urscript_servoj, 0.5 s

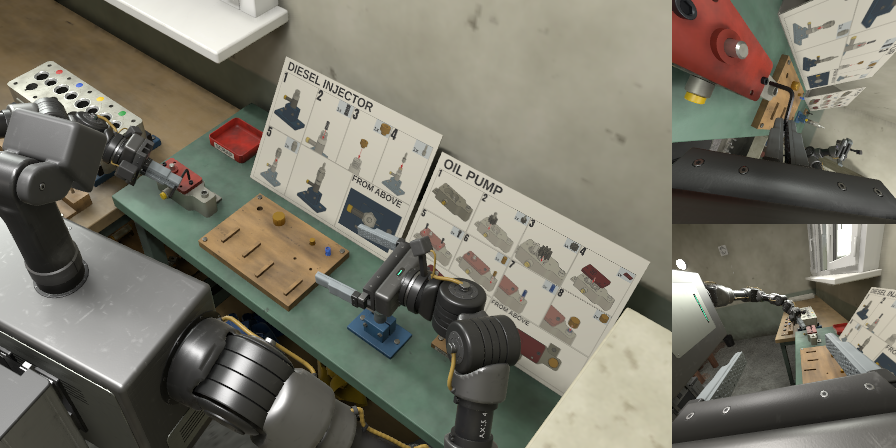R joints 15 48 19 131 -66 38 -108, 381 -235 295, 11 99 -7, 99 -11 2, 110. L joints 71 66 -91 101 -25 31 -34, 525 261 109, 20 -87 -45, 10 -44 89, 4. Torso joints 748. Camera -276 -589 1191, 59 33 -74, 48 -88 -1
servoj([0.2559, 0.8352, 0.3330, 2.2817, -1.1566, 0.6556, -1.8858]) # right
rq_move(0) # right
servoj([1.2396, 1.1440, -1.5798, 1.7647, -0.4282, 0.5325, -0.5867]) # left
rq_move(245) # left
set_torso([0.748])

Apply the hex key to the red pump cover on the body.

servoj([0.2600, 0.8349, 0.3283, 2.2792, -1.1572, 0.6538, -1.8861]) # right
servoj([1.2626, 1.1321, -1.6542, 1.7454, -0.3759, 0.5408, -0.5897]) # left
rq_move(255) # left
